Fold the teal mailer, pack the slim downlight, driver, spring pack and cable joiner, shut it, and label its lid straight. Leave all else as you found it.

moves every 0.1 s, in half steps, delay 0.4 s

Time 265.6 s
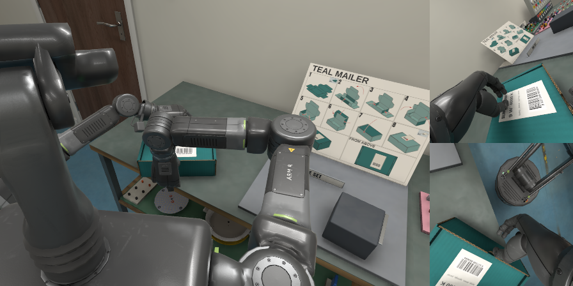C540 R475650388497571571504571430029t515524625i523568626m506569625r490541566l479539560e547594359 L482640425541590512414543472012t516465623i523439625m507439625r490460566l479461559e387625362

Rt500501500 L498504499t493515502
Rt500502500 L497496498t494515502
Rt500502500 L497484498t495515502
L497476498t498512502
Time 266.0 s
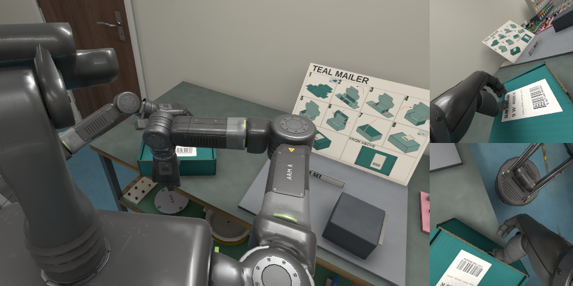C540 R475651388497571571504571430031t515523625i523568626m506569625r490541566l479539560e547594359 L482640427541590513414543472011t513464624i523439625m507439625r490460566l479461559e388625363

L498478496t501507501
Lt505494500
Lt506490499
Lt505490498
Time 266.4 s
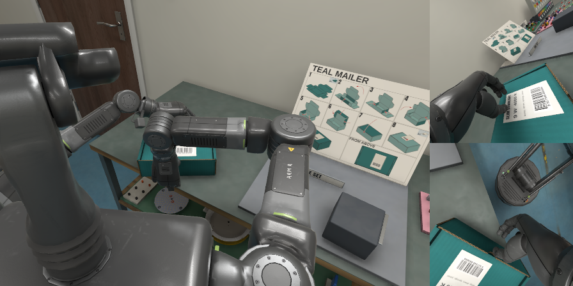C540 R475651388497571571504571429028t515525625i523568626m506569625r490541566l479539560e547594360 L481639427540591513414542472022t508476625i523439625m507439625r490460566l479461559e388624363

Lt503494499
hold
hold
R502498497
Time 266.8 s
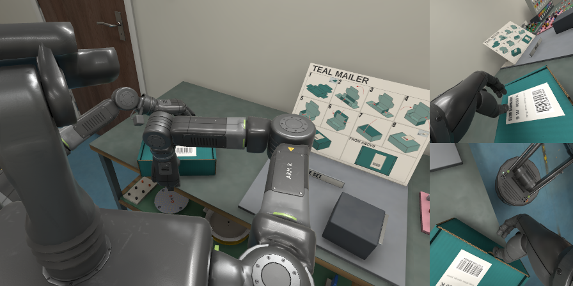C540 R475651388497571571504571429028t515525625i523568626m506569625r490541566l479539560e547594360 L481637427540591513414542472019t513472625i523439625m507439625r490460566l479461559e387623364

hold
hold
hold
R494498499 L503498507
R489498503 L508496514
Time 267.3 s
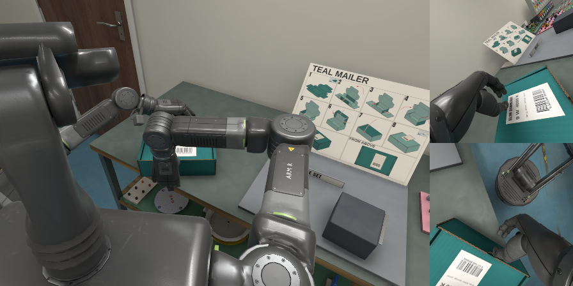C540 R475651388497571571504571429028t515525625i523568626m506569625r490541566l479539560e547594359 L481637427540591513414542472014t515468625i523439625m507439625r490460566l479461559e387623364

R489500510 L510496518
R495500520 L510496518
R498498527 L508496519
R500498531 L509496520
R500500531t500495500 L509496520
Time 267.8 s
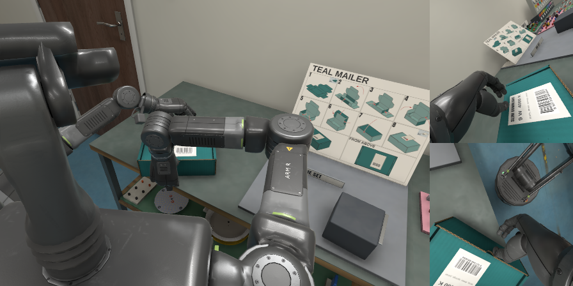C540 R474651388497571571504571429028t515526625i523568626m506569625r490541566l479539560e546594360 L482636429540591513414542472014t515468625i523439625m507439625r490460566l479461559e389622364

R500500528 L510496518
R500498523t499493501 L509496520e520484510
R501496514 L509496517
R503488490t499493501 L506496510
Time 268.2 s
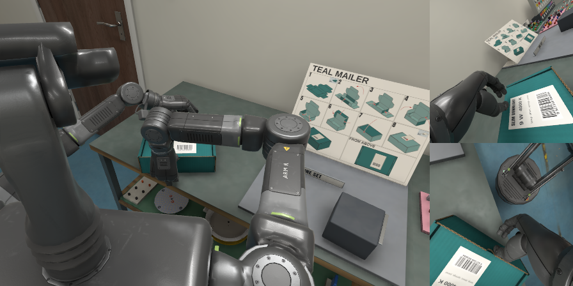C540 R473651393497571571504571429024t515529624i523568626m506569625r490541566l479539560e544594360 L484636433540591513414542472014t515468625i523439625m507439625r490460566l479461559e393621366

R512476468t500494501
R534460462t500498500
R560446470t501502500
R580438487t500503500 L502498497
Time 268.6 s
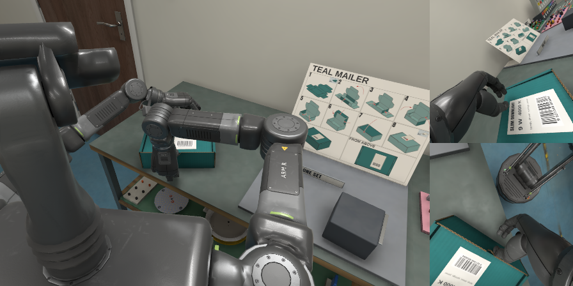C540 R473651398497571571504571429027t515526624i523568626m506569625r490541566l479539560e543594361 L486636437540591513414542472014t515468625i523439625m507439625r490460566l479461559e397618368

R589436500t500503500e578464463
R592436506t500502500
R591436508
R592436506
